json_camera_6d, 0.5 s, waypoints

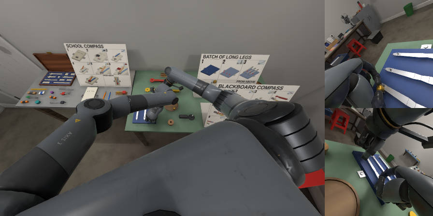R -22 -58 801, -13 54 83, -85 37 -37, 0, tips 35 77 94, 30 110 120, 6 40 65, -13 37 60. L -66 68 729, 0 48 88, 59 -71 39, 2, tips 17 -32 107, 25 -58 109, 6 -44 72, -13 -40 64. Base. Head -24 61. Camera 696, 0 -48 -88
{"right": {"position": [-0.022, -0.058, 0.801], "rotation": [0.511, 0.755, -0.411, -0.850, 0.372, -0.373], "gripper": 0.000, "thumb": [0.035, 0.077, 0.094], "index": [0.030, 0.110, 0.120], "middle": [0.006, 0.040, 0.065], "ring": [-0.013, 0.037, 0.060]}, "left": {"position": [-0.066, 0.068, 0.729], "rotation": [-0.806, -0.520, 0.281, 0.591, -0.708, 0.387], "gripper": 0.002, "thumb": [0.017, -0.032, 0.107], "index": [0.025, -0.058, 0.109], "middle": [0.006, -0.044, 0.072], "ring": [-0.013, -0.040, 0.064]}, "base": [0.000, 0.000, 0.000], "head": [-0.413, 1.073]}

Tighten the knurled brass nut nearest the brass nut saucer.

{"right": {"position": [-0.021, -0.057, 0.803], "rotation": [0.511, 0.755, -0.411, -0.851, 0.378, -0.364], "gripper": 0.000, "thumb": [0.035, 0.077, 0.094], "index": [0.031, 0.106, 0.122], "middle": [0.006, 0.040, 0.065], "ring": [-0.013, 0.037, 0.060]}, "left": {"position": [-0.064, 0.067, 0.731], "rotation": [-0.974, -0.200, 0.105, 0.226, -0.855, 0.466], "gripper": 0.000, "thumb": [0.017, -0.034, 0.106], "index": [0.025, -0.055, 0.108], "middle": [0.006, -0.044, 0.068], "ring": [-0.013, -0.041, 0.059]}, "base": [0.000, 0.000, 0.000], "head": [-0.412, 1.073]}
